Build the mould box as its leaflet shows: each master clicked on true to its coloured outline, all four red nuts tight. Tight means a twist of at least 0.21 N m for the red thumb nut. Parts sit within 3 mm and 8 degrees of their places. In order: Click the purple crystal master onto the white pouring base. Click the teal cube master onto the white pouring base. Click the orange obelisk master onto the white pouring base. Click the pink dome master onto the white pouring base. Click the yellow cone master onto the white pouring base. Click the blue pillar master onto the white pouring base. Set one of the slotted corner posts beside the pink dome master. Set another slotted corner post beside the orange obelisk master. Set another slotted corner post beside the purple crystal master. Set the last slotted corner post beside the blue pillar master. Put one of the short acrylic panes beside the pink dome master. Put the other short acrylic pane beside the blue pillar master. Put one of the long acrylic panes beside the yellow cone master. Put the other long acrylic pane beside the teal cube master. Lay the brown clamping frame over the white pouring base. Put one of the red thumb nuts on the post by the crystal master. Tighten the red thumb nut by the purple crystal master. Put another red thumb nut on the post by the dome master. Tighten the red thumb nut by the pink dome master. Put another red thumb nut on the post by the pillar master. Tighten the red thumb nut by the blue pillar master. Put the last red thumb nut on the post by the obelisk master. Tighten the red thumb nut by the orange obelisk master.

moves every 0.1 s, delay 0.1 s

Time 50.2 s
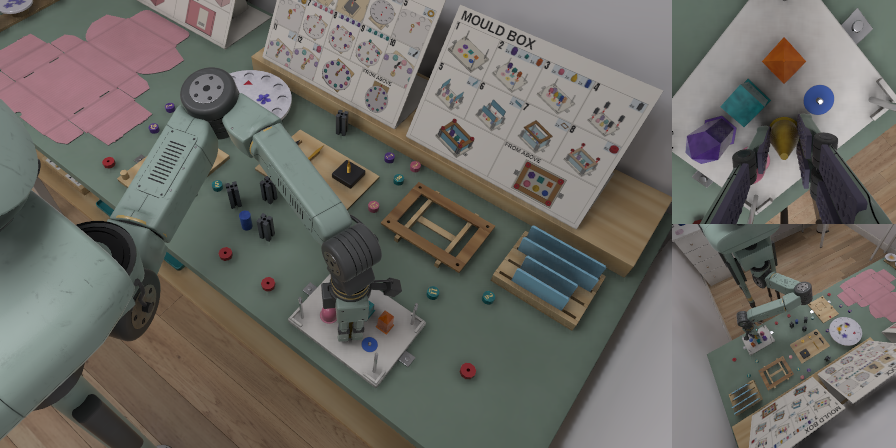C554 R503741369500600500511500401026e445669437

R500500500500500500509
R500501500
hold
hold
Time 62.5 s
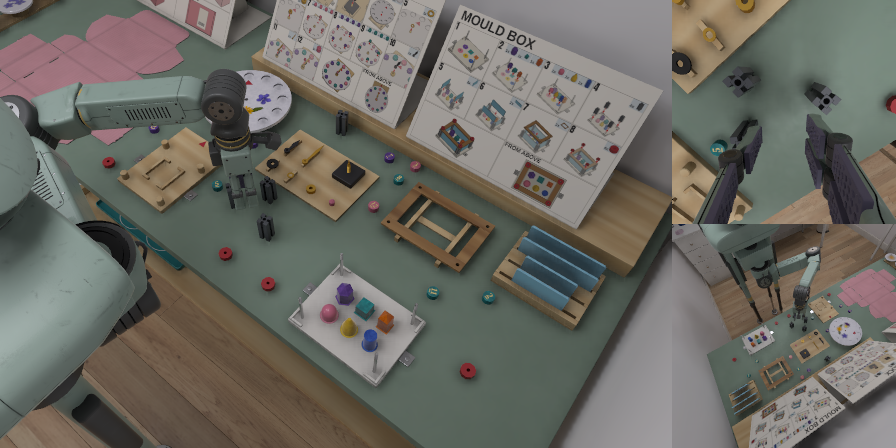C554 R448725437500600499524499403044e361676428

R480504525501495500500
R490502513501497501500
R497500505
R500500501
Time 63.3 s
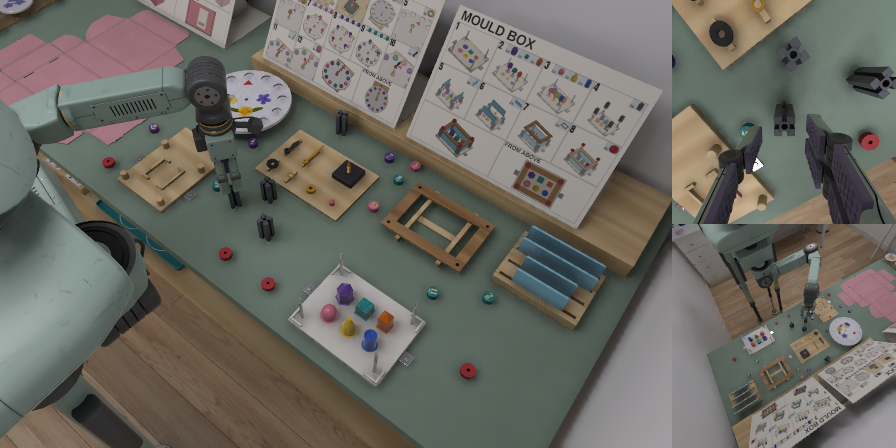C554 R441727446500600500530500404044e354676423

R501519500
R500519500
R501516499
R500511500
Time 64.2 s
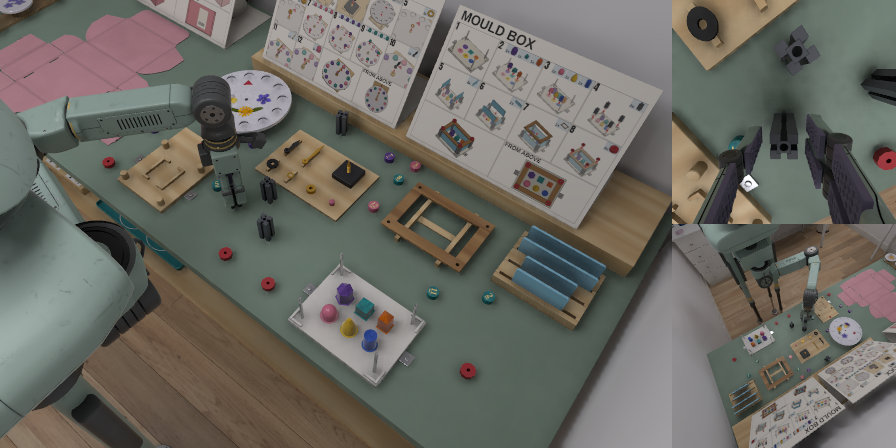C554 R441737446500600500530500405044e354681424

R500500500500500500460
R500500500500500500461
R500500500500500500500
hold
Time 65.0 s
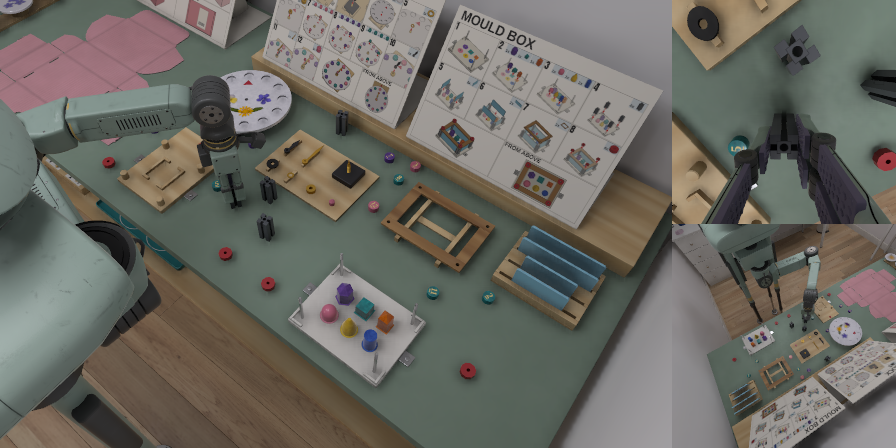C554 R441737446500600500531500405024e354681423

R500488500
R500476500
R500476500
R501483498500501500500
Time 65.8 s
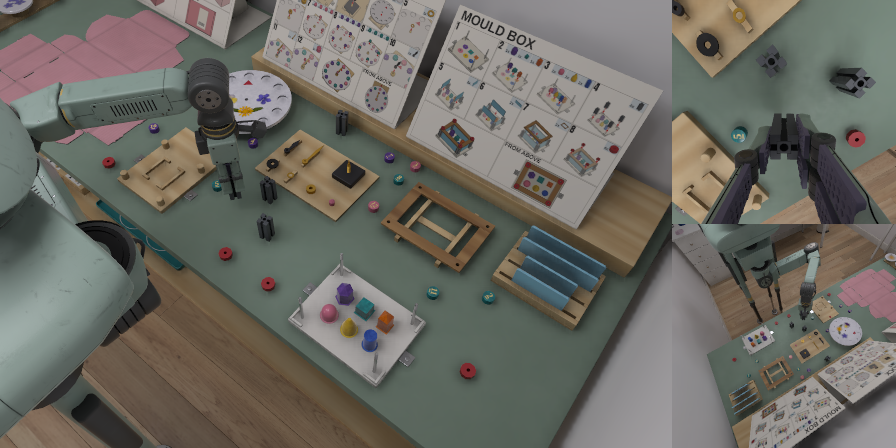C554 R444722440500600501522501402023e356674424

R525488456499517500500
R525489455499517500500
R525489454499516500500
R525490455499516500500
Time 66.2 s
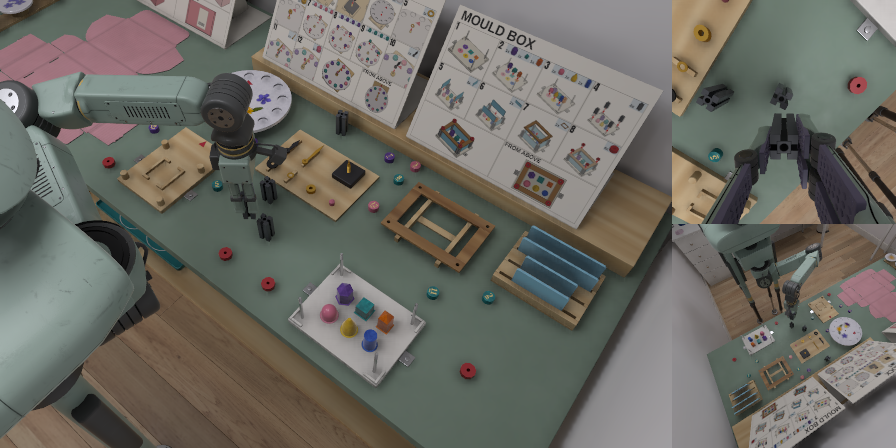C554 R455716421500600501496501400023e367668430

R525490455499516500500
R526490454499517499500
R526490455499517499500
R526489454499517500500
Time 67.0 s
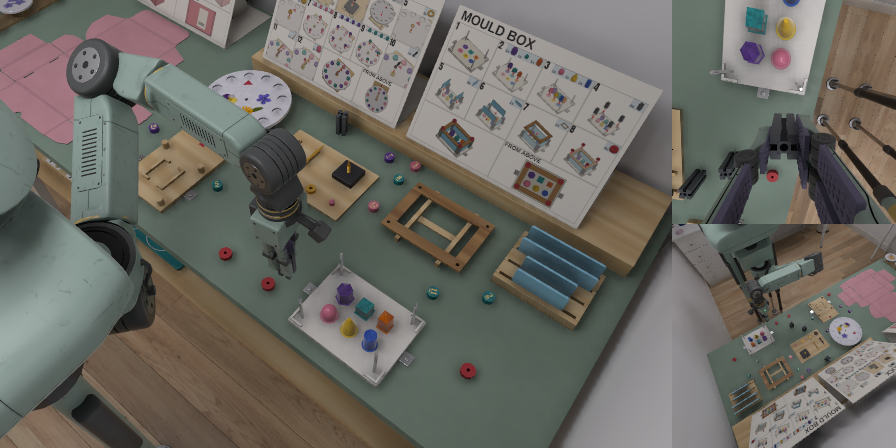C554 R477707383499600500450500413023e407655438

R508509486499509500500e524509502
R503510495500503500500
R500509500
R500507500
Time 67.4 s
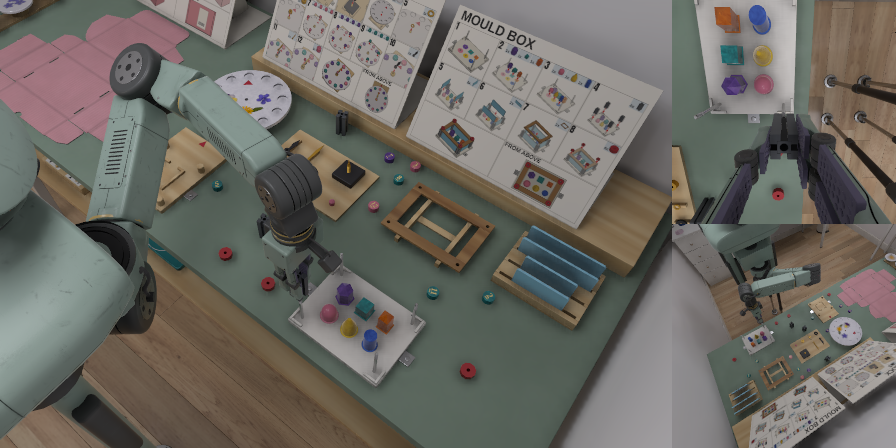C554 R481711375500600500438500421023e419659440

R500504500
hold
hold
R500503500
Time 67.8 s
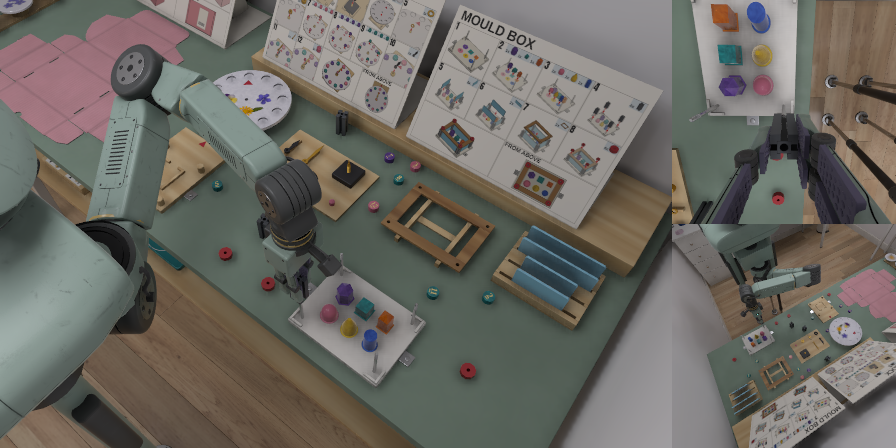C554 R481713375500600500438500421023e419659440

R501506500
R501508500
R500508500
hold
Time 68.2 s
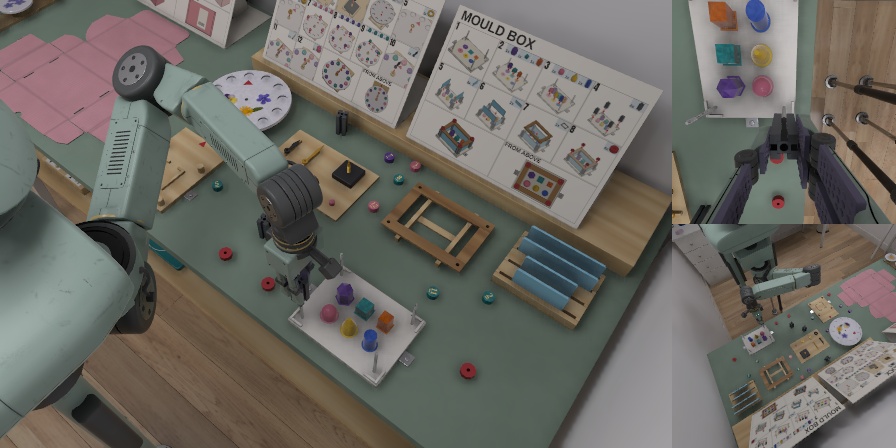C554 R481715375500600500439500421023e419660440

hold
hold
R500514500
R501528500
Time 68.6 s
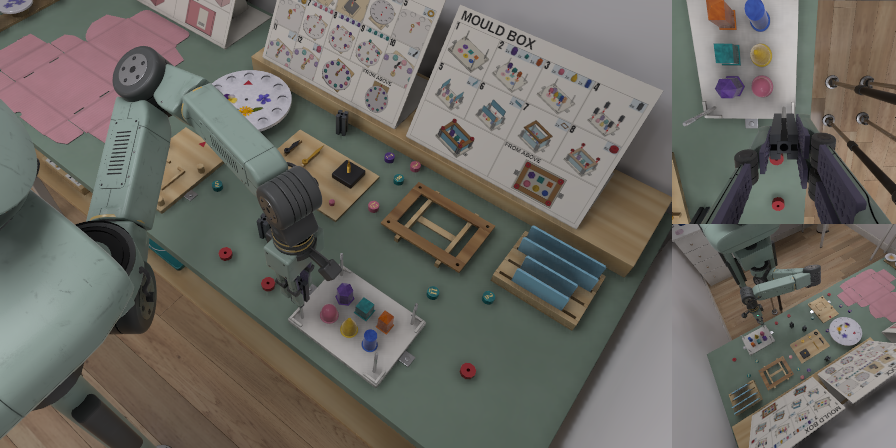C554 R481716375500600500439500421023e419661441

R501534500
R501531500
R500523500
R500515500
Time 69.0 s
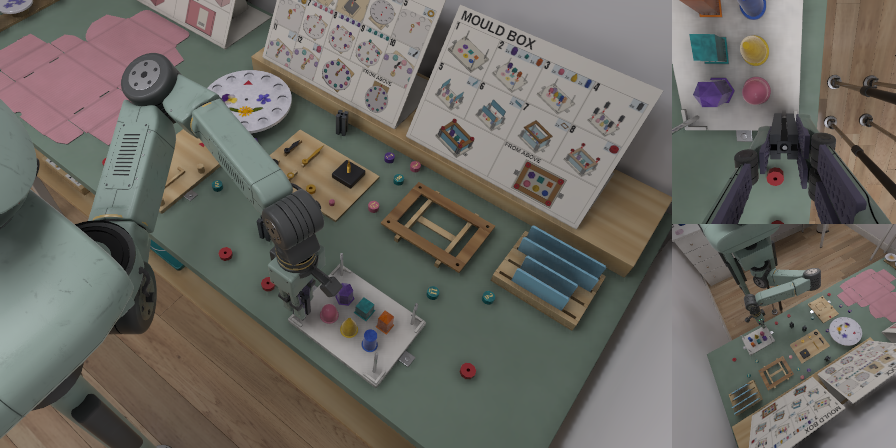C554 R481730375499600500439500421023e421665442

R500509500
R500506500
hold
hold
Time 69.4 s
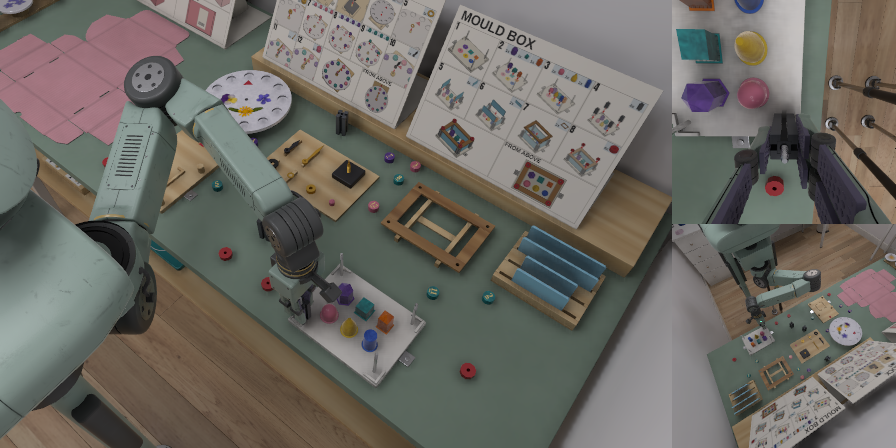C554 R481734375500600500438500421023e421667443

R500501500500500500513
hold
hold
hold
hold
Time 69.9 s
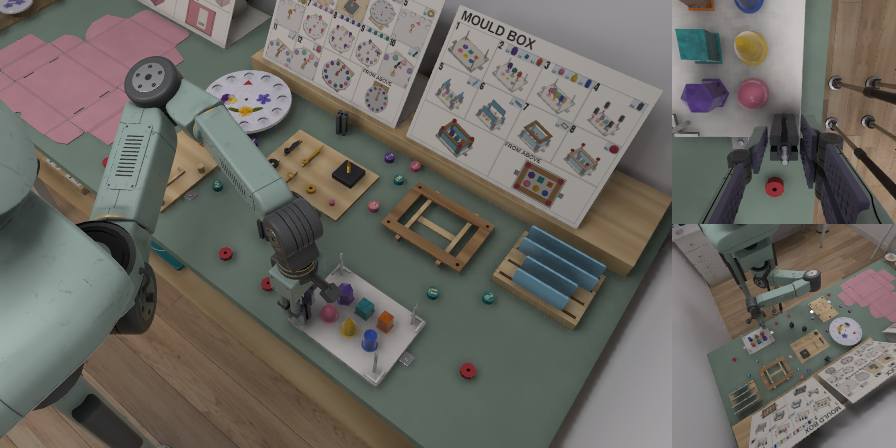C554 R481734375500600500438500421037e421667443

hold
R500487500
R500474500
R500465500
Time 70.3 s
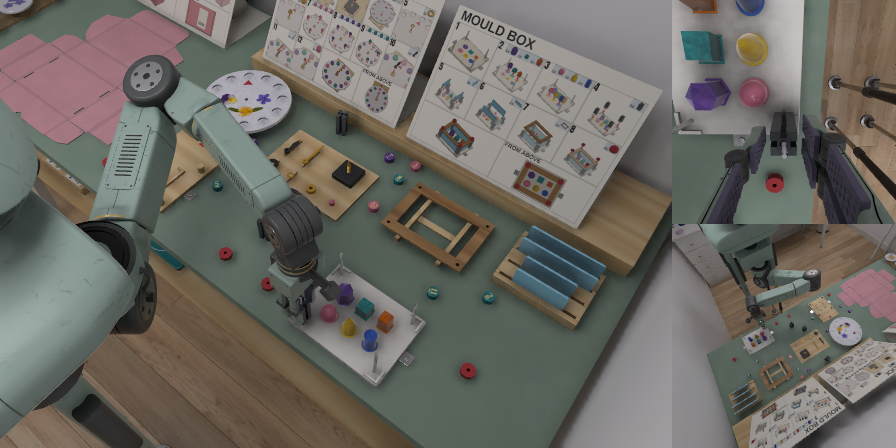C554 R481730375500600500439500421037e421667442

R500463503500501500508
R503469521500506500500
R507478541500512500500
R508490553500515501500
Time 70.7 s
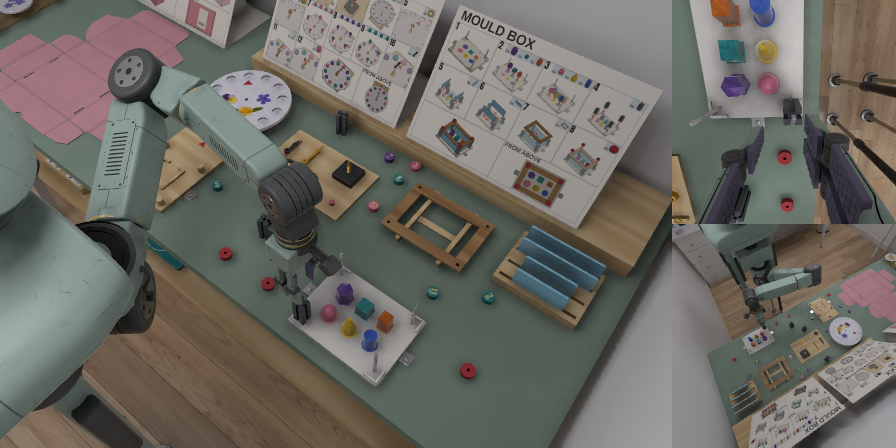C554 R482716381501600500434501425044e417662441

R508500556500515501500
R509505557500515500500e477510501
R509506557501516500500e479504500
R508506557501516500500e486506500
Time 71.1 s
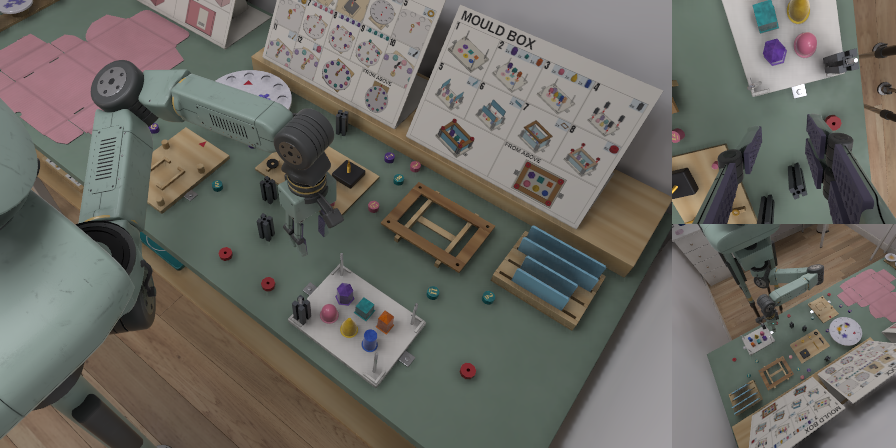C554 R486716405500600499419499442045e406670443

R508506557501515500500e488498498
R509507558501515500500e492499499
R509506556501515500500e498505501
R509506558501515500500
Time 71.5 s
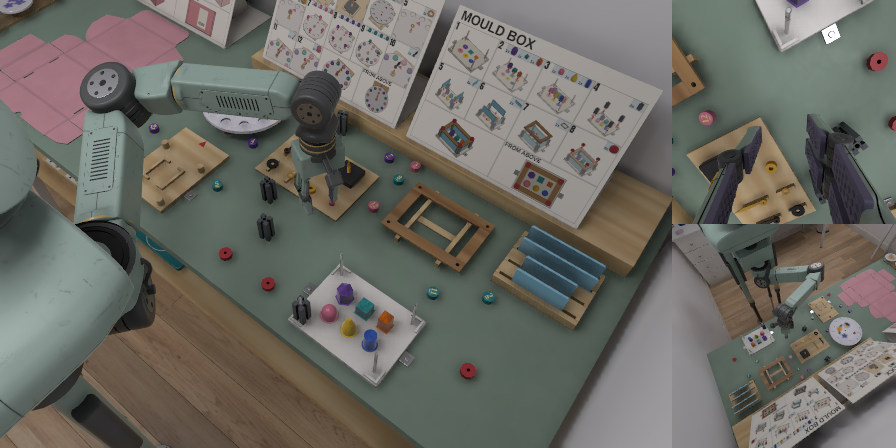C554 R489718429500600499408499461045e401671443

R509506559501515499500
R508506558501515499500
R508507556502515500500
R509507556502516500500
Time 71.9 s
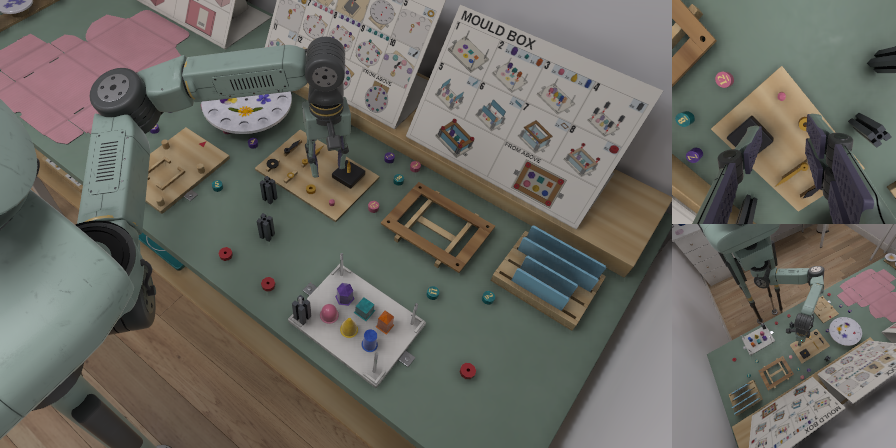C554 R493721454500600499401500483045e404675444

R509507557501516500500
R509506557501515500500
R509506557502515499500
R509506557502515499500
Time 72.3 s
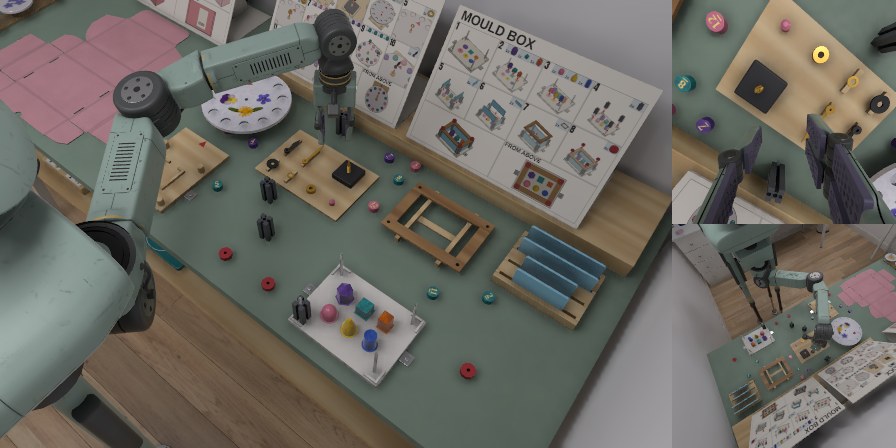C554 R496723478500600498400500506045e412677445

R509506555501515500500
R508505547502515500500
R506505534502514500500
R503502520502509500500
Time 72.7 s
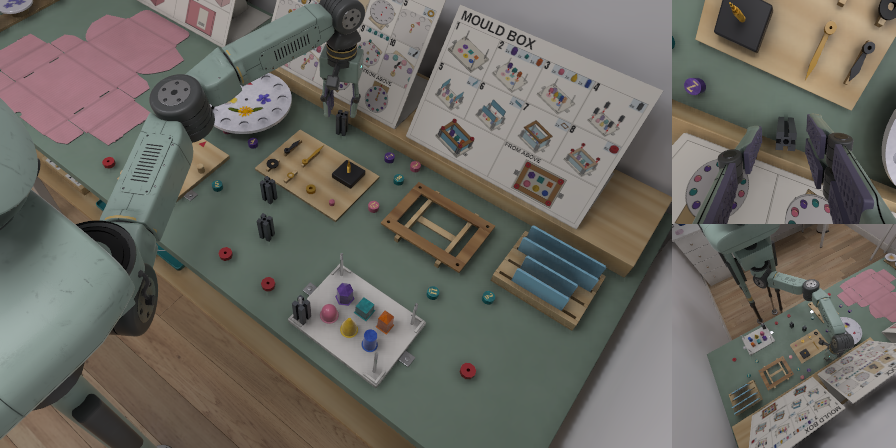C554 R499726499500600499404500527045e428678444

R501501507502504500500
hold
hold
R501508500
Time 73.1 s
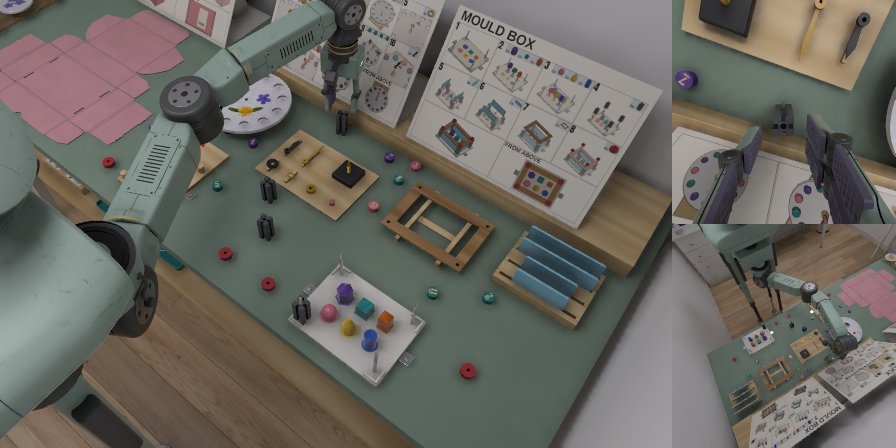C554 R500726502500600500406500533045e433678443

R501516500
R500521499
R500519499
R500516500
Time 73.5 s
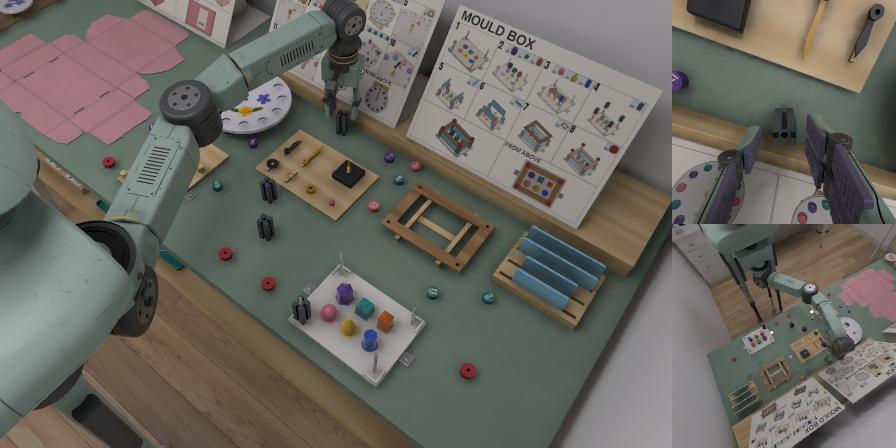C554 R500733502500600500406500533045e432681444

R500511500
R500506500
hold
hold
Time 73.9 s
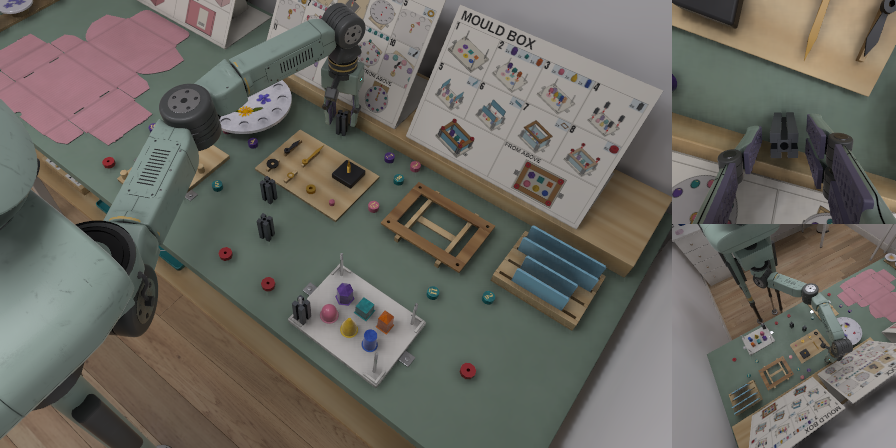C554 R500737502500600500406500533045e431684444

R500500500500500500460
R500500500500500500460
R500500500500500500460
R500500500500500500463
hold
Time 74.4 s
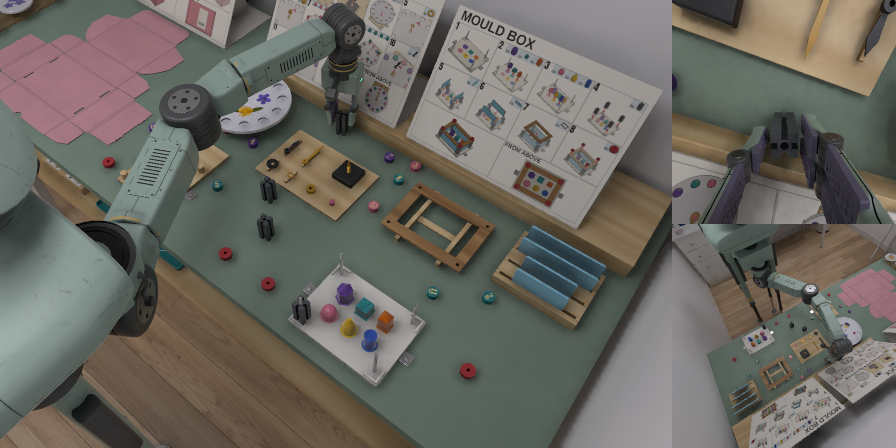C554 R500737502500600500406500533029e431684444

hold
hold
hold
hold
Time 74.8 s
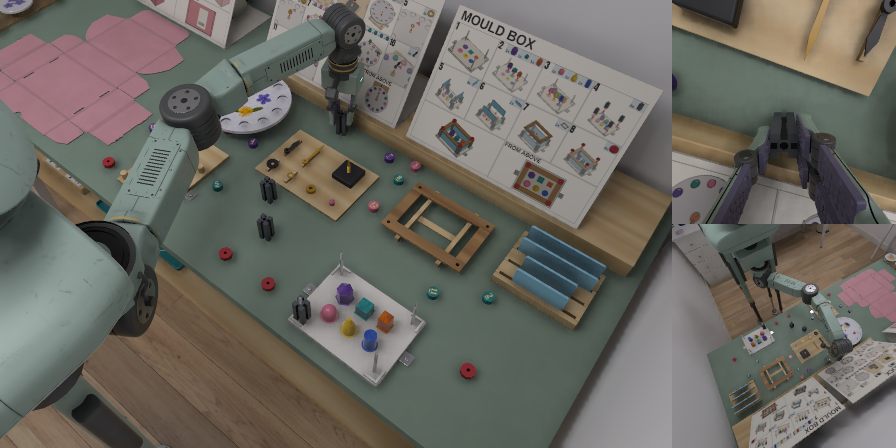C554 R500737502500600500406500533024e431684444

hold
R500487500
R500475500
R500470499
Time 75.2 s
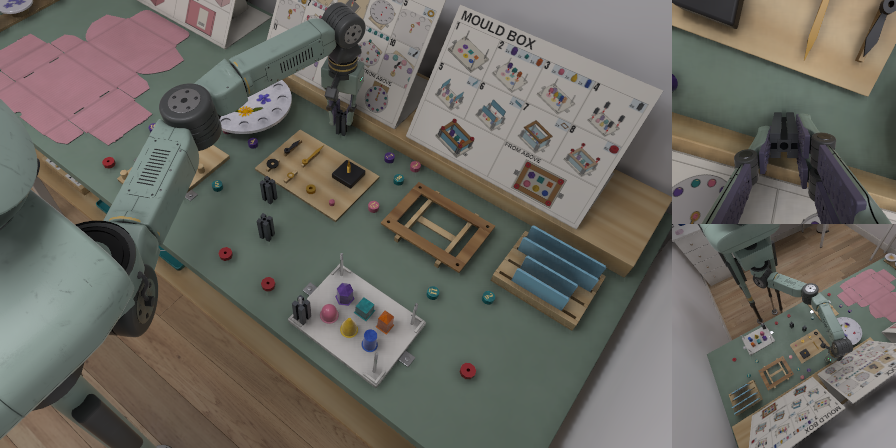C554 R500735502500600500406500533023e431683444

R501475496500499500500
R505475482500494500500
R509475465499489500500
R511480454499487500500
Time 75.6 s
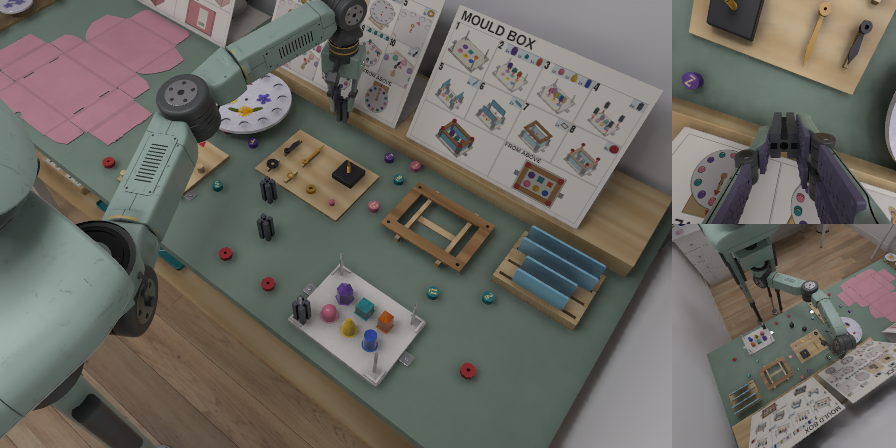C554 R501723499500600500404500529023e430677443

R512488448499486500500
R513494446499486500500
R513495446499486500500
R513495447499486500500
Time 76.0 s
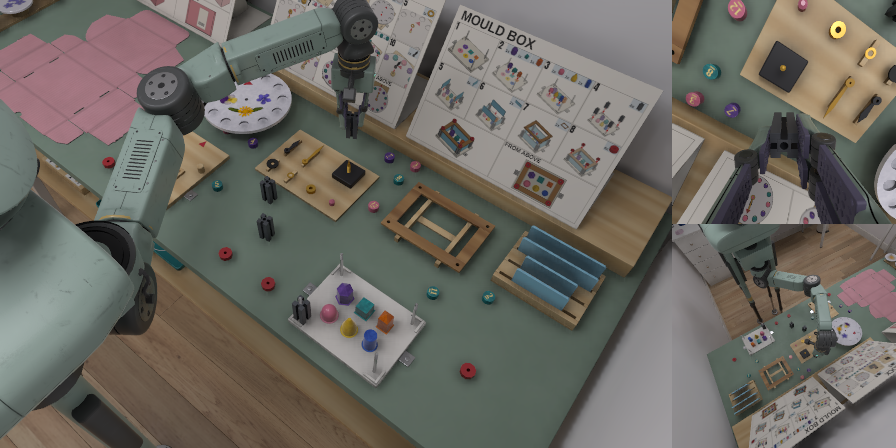C554 R506717478500600501400500510023e424673444

R514495446499486500500
R514495446499486500500
R514495446499486500500e509497498
R514495446499486500500e512498498
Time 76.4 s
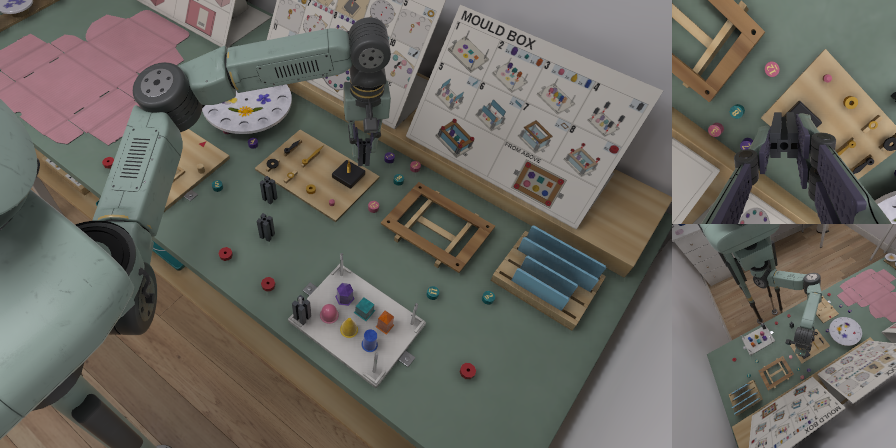C554 R512715455500600501401500490023e424671443

R513495447499486500500e513496497
R513495447499486500500e516492495
R514495446499486500500
R514495446499486500500
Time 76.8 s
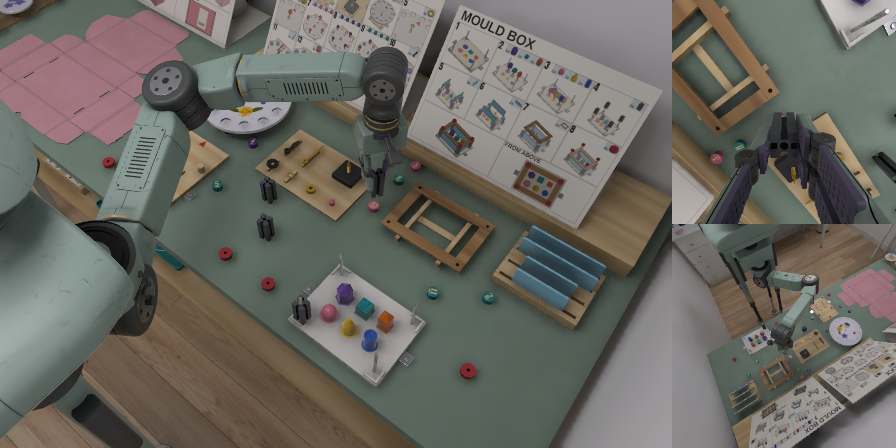C554 R518713433500600501405500469023e429669442

R513495447499486500500
R513495447499486500500
R514494446500486500500
R514494446500486500500
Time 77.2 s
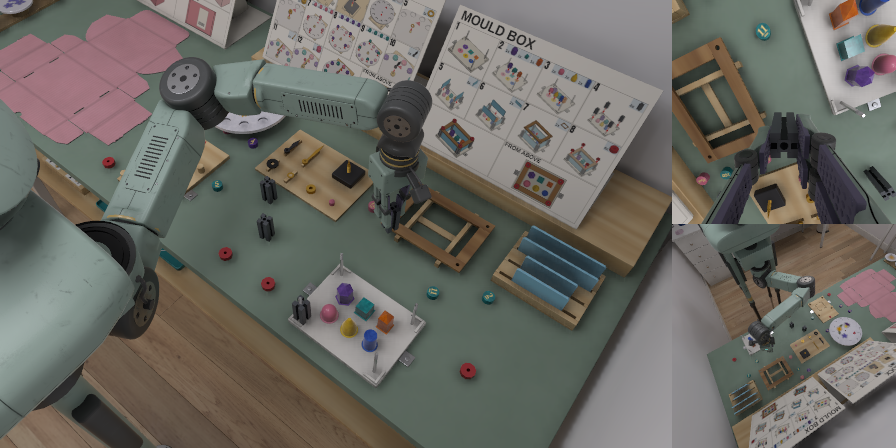C554 R523711410500600500413500450023e439664438

R513495448499486500500
R513496448499486499500
R513497449500486499500
R511500457500486500500
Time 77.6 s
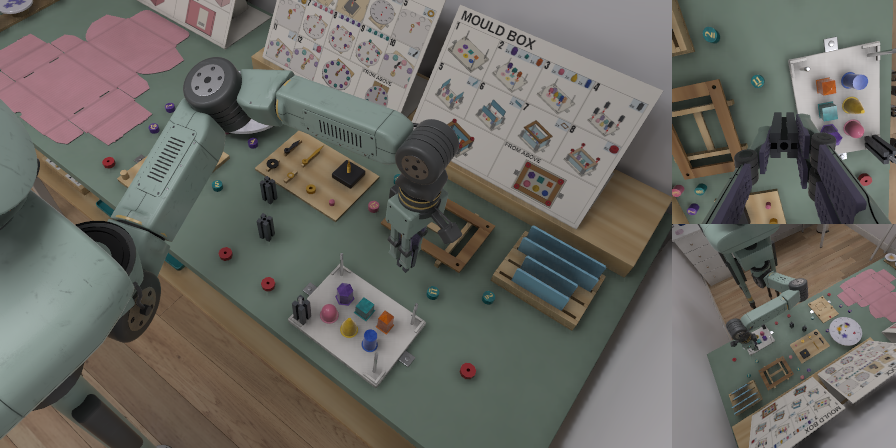C554 R529708387500600500426500433023e451659431

R508504469499487500500
R504507484
R501508495
R500507500500499500500
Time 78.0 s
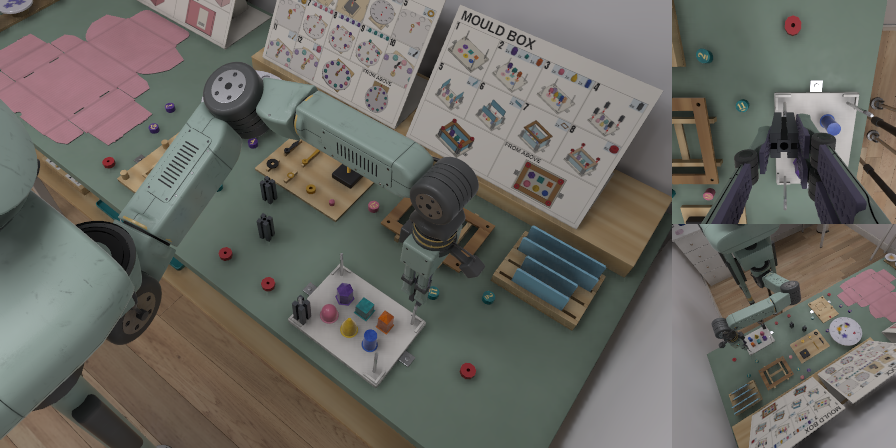C554 R533710373500600500438500422023e460656425

R500507501
hold
R500502500
R500500500
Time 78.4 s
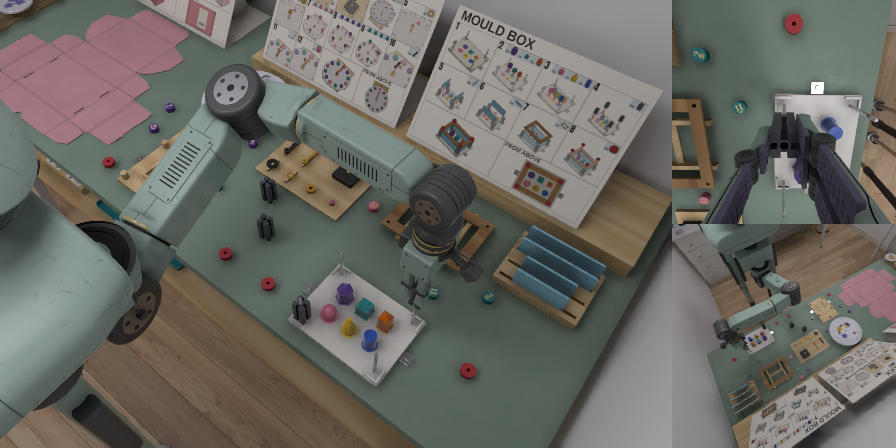C554 R533713373500600500439500421023e460658425

hold
R500500500
R500502500
R500505500
R500508500
R500509500
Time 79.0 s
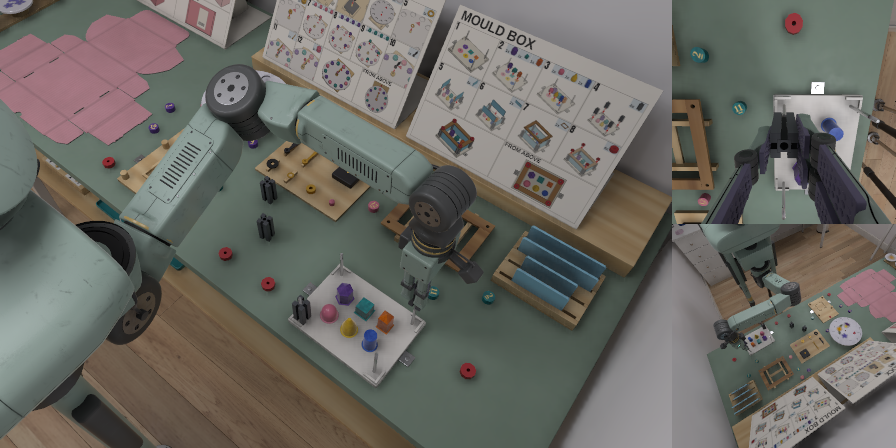C554 R533714373500600500439500421023e460658425

hold
hold
hold
R499513500
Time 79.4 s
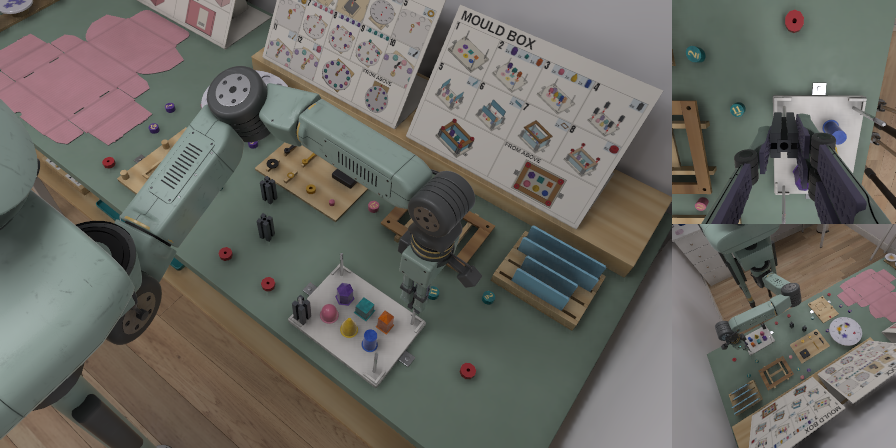C554 R533716373500600500439500421023e460659426

R499527500
R499534500
R500532500
R500525500
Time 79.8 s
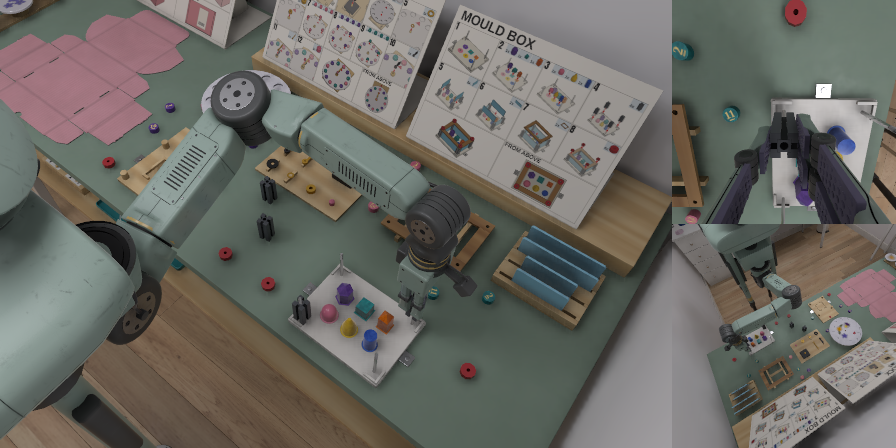C554 R533725373500600500439500421023e461663427

R500515500
R500509500
R500505500
R500502500
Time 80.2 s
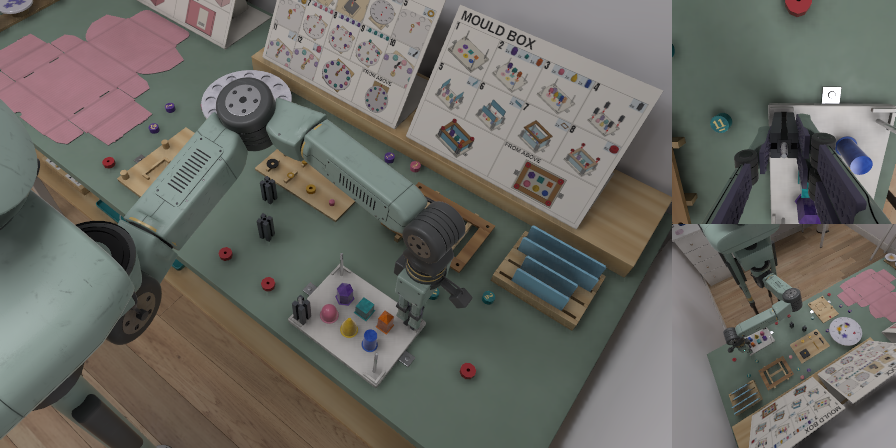C554 R533733373500600500439500421023e462667428

hold
hold
R500501500500500500513
hold
hold
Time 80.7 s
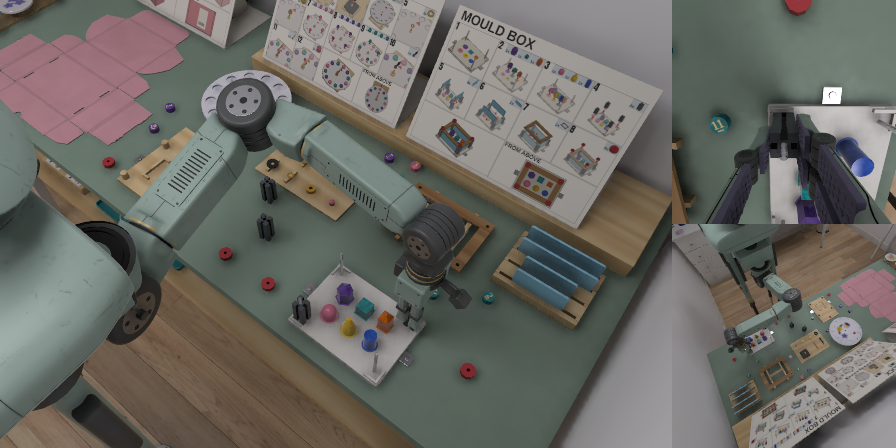C554 R533734373500600500439500421025e462667428

hold
hold
hold
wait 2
R500487500
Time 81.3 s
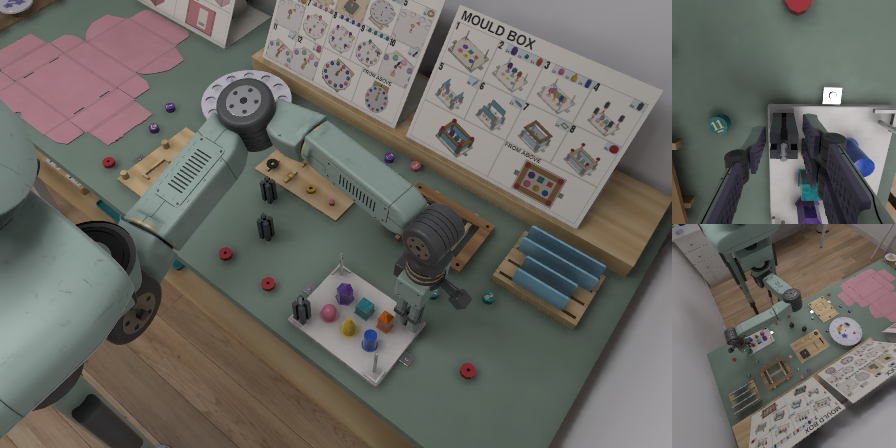C554 R533734373500600500439500421037e462667428

R500474500
R500465500
R498464502500501500508
R488470512500508500500
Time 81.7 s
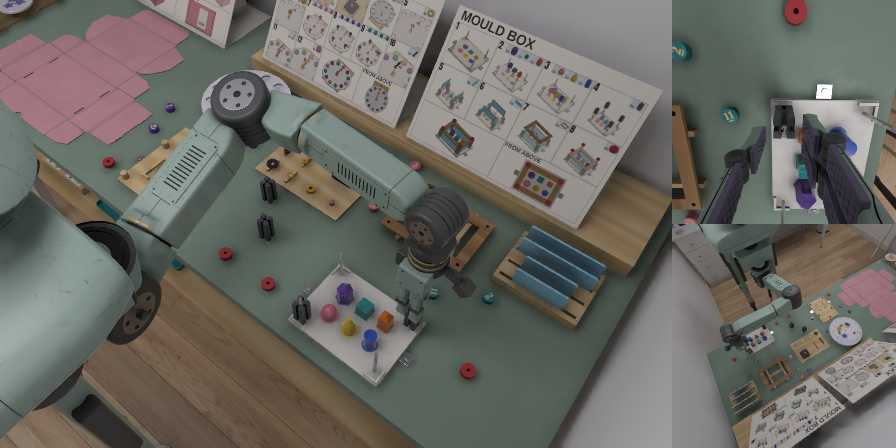C554 R533722373500600500438500421037e461663427

R478480524500515500500
R471491532500518500500
R467499535500519501500
R467504535500519501500
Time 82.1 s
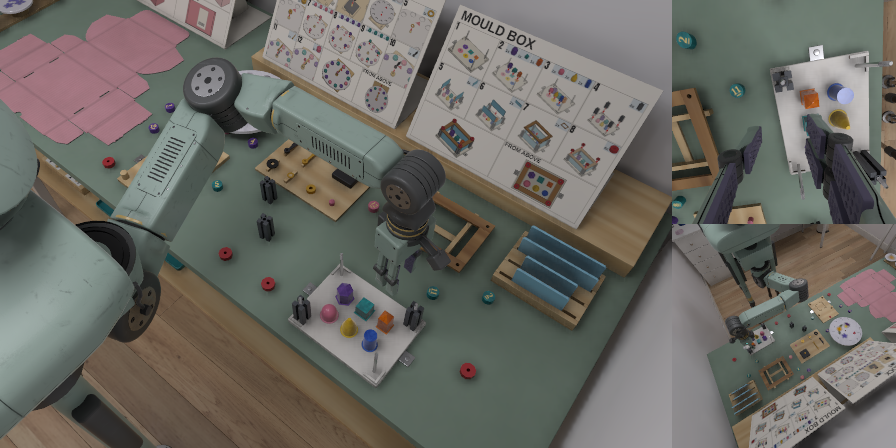C554 R523715383501600500423501436045e450660432

R468505535500519501500
R467506535500519501500
R467506535500519501500
R468506534500519500500
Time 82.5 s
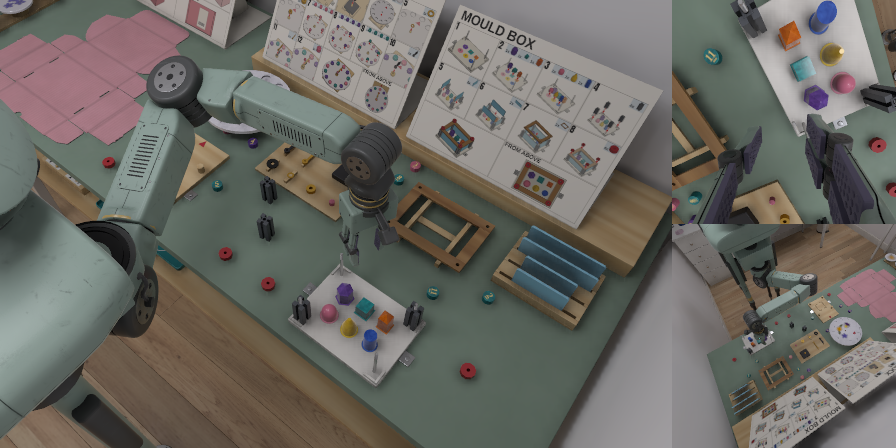C554 R509717398500600500408500460045e432665440

R467505535500519500500
R468505534500518501500
R469505534501518501500e459508502
R469506534501519501500e457499498
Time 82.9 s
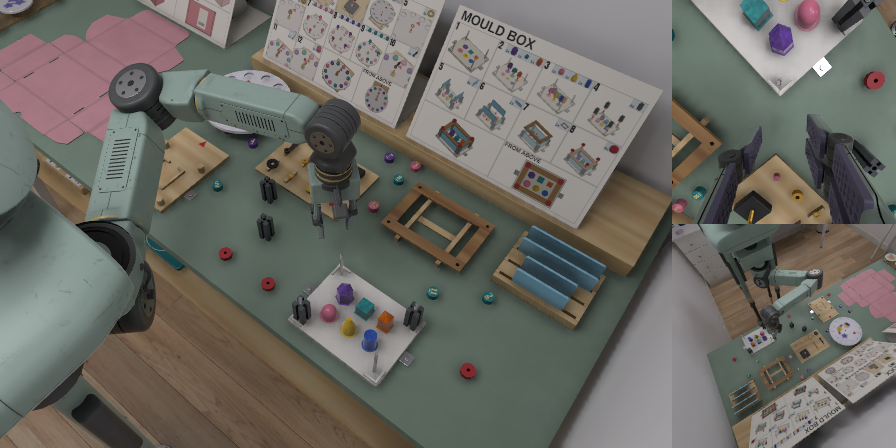C554 R495719413500600499401500487045e413672444

R467506534500519501500e457502496
R467505534500519501500
R469505534500519500500e461506493
R468505535500519500500e461497489
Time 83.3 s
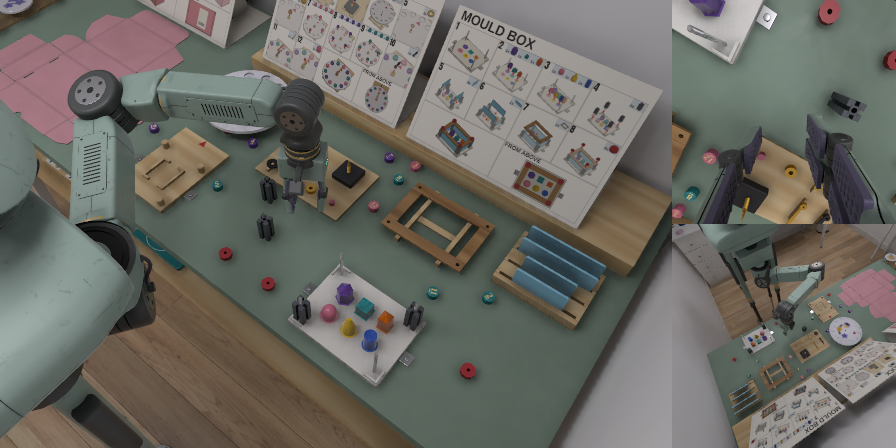C554 R481722428500600500401500516045e395675443

R467505535501518501500e464500489
R468505534501518501500
R469506534500519500500
R475507527500519500500e477507491
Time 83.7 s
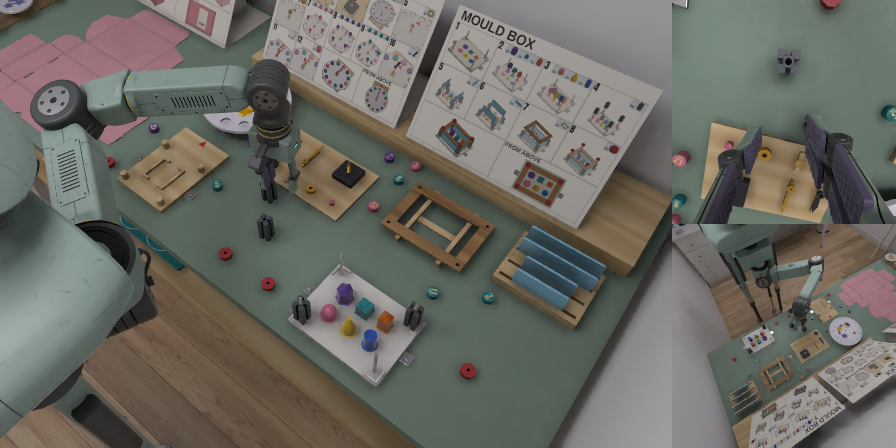C554 R467724442500600500409500542045e379677438

R480507520500518501500e483494491
R490504511501512501500e492488494
R497501504
hold
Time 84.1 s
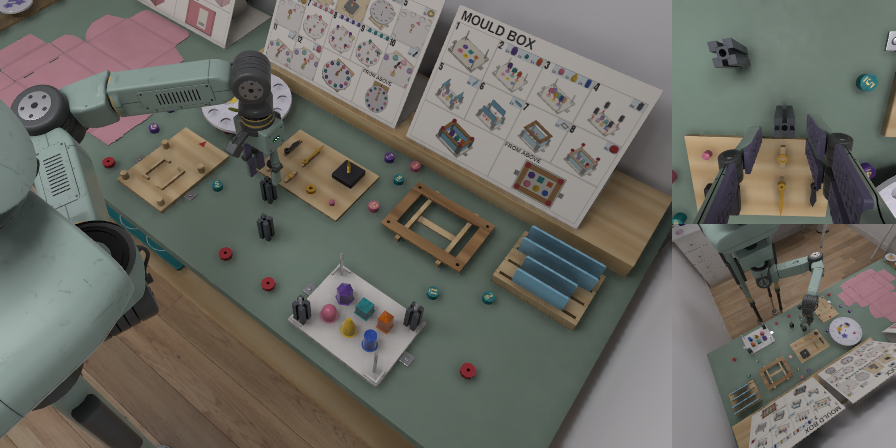C554 R460726450500600500420500560045e372676435

hold
R501508500
R501516500
R500519500
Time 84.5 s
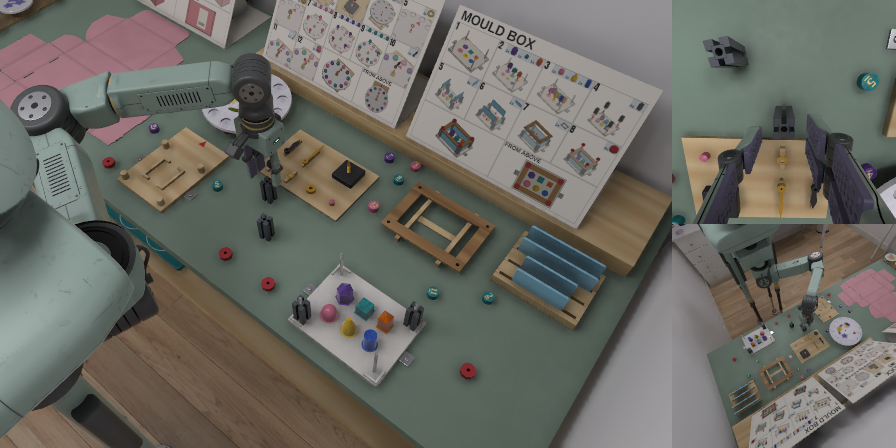C554 R460728450500600500420500560045e372677435

R500518500
R500515500
R500512500
R500506500
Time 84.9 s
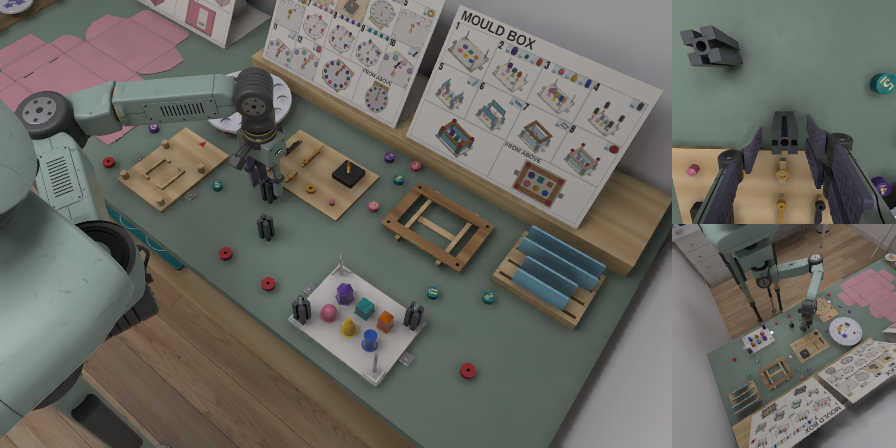C554 R460736450500600500420500560045e371680435

hold
hold
R500500500500500500460
R500500500500500500460
R500500500500500500460
